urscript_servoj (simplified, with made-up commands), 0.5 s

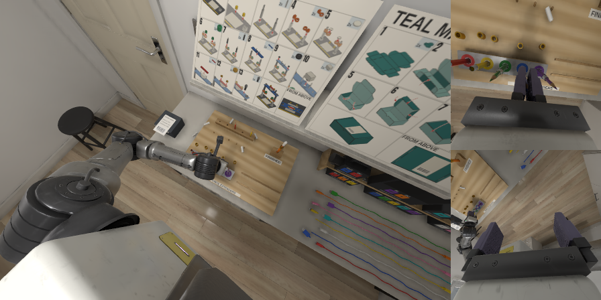R joints 114 73 -72 130 -55 115 -90, 300 -330 596, 0 0 -100, -39 -92 0, 94. L joints 21 43 -62 134 14 -96 77, 344 173 162, 42 6 -91, 14 -99 0, 6. Torso joints 550. Base. Head 37 69. Camera 205 34 813, 29 22 -93, 60 -80 0
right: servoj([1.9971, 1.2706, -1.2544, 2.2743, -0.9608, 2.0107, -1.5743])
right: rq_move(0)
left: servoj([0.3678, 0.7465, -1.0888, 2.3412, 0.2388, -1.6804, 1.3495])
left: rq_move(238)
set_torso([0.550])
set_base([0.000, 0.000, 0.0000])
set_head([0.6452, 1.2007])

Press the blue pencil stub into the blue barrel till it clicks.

right: servoj([1.9977, 1.2714, -1.2542, 2.2742, -0.9603, 2.0120, -1.5749])
left: servoj([0.3368, 0.7417, -1.1054, 2.2842, 0.1961, -1.6154, 1.3484])
left: rq_move(254)
set_base([0.000, 0.000, 0.0001])
